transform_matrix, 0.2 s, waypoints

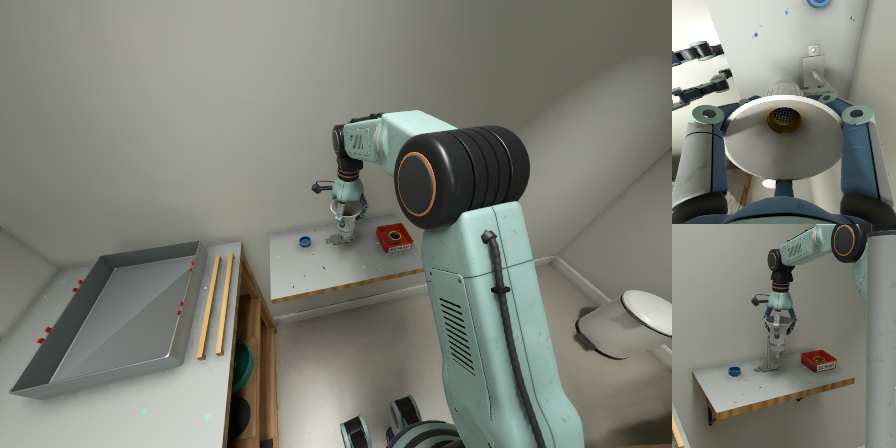R 555 -5 180, -1 1 -100, 75 -66 -1, 51, tips 0 -33 146, 29 17 145, -29 17 146. Camera 54 186 658, 69 -22 -69, -30 -95 0
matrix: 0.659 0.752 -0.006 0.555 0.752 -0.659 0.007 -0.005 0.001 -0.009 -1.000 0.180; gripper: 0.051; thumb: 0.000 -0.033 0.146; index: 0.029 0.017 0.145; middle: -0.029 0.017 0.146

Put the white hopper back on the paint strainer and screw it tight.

matrix: 0.908 0.419 -0.007 0.555 0.419 -0.908 0.001 -0.005 -0.006 -0.004 -1.000 0.180; gripper: 0.036; thumb: 0.000 -0.007 0.134; index: -0.003 -0.002 0.128; middle: 0.003 -0.001 0.128
